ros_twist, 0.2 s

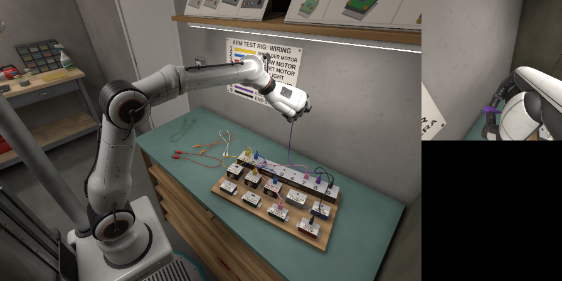R 816 -13 280, 47 24 -85, 45 -89 -1, 0, tips 25 52 155, 27 79 156, 9 64 89, -14 61 79, -31 59 72. Base. Camera 159 -498 731, 38 70 -60, 85 -52 -7

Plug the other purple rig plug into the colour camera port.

twist: {linear: {x: 0.001, y: 0.001, z: 0.003}, angular: {x: 0.02, y: -0.01, z: -0.01}}
gripper: {position: 0.000}
thumb: {thumb_x: 0.001, thumb_y: -0.012, thumb_z: 0.008}
index: {index_x: -0.001, index_y: 0.010, index_z: 0.008}
middle: {middle_x: 0.000, middle_y: 0.000, middle_z: 0.000}
ring: {ring_x: 0.000, ring_y: 0.000, ring_z: 0.000}
little: {little_x: 0.000, little_y: 0.000, little_z: 0.000}
cmd_vel: {linear: {x: 0.000, y: 0.000}, angular: {z: 0.00}}
